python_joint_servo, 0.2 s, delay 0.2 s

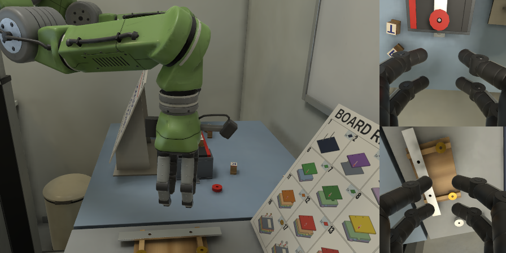R joints 34 -20 65 53 139 120 -152, 412 -418 135, 1 -1 -100, -22 -98 1, 21, tips 18 -19 146, 18 18 146, -18 18 146, -18 -18 146. L joints -5 -23 72 46 39 -117 46, 468 165 132, -1 0 -100, -100 -4 1, 33, tips 19 24 146, 18 -25 147, -18 -24 146, -18 24 147. Torso joints 825. Base. Camera 374 -883 434, 11 93 -36, 99 -11 2
right.servo_j([0.586, -0.349, 1.137, 0.922, 2.425, 2.095, -2.649])
right.gripper.move(0.021)
right.move_thumb(0.018, -0.019, 0.146)
right.move_index(0.018, 0.018, 0.146)
right.move_middle(-0.018, 0.018, 0.146)
right.move_ring(-0.018, -0.018, 0.146)
left.servo_j([-0.083, -0.409, 1.259, 0.807, 0.685, -2.046, 0.806])
left.gripper.move(0.033)
left.move_thumb(0.019, 0.024, 0.146)
left.move_index(0.018, -0.025, 0.147)
left.move_middle(-0.018, -0.024, 0.146)
left.move_ring(-0.018, 0.024, 0.147)
torso.move(0.825)
base.move(0.000, 0.000, 0.000)

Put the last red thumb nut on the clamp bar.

right.servo_j([0.534, -0.111, 1.043, 0.749, 2.490, 1.994, -2.910])
right.gripper.move(0.009)
right.move_thumb(0.018, -0.017, 0.146)
right.move_index(0.018, 0.014, 0.146)
right.move_middle(-0.018, 0.015, 0.146)
right.move_ring(-0.018, -0.016, 0.146)
left.servo_j([-0.083, -0.411, 1.261, 0.809, 0.686, -2.046, 0.806])
left.move_index(0.018, -0.026, 0.146)
